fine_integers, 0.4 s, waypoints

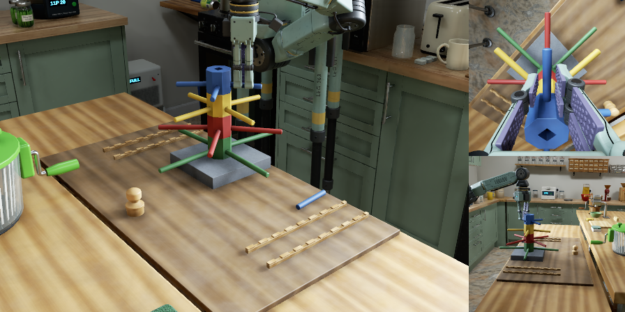R 691 101 241, 0 0 -100, 96 29 0, 23. Base. Camera 1832 561 621, -83 -35 -43, -39 92 -1
69102,10131,24058,18773,25169,34,2303,0,0,0

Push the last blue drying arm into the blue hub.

69206,10404,25959,18774,25167,33,2306,-30,-49,3
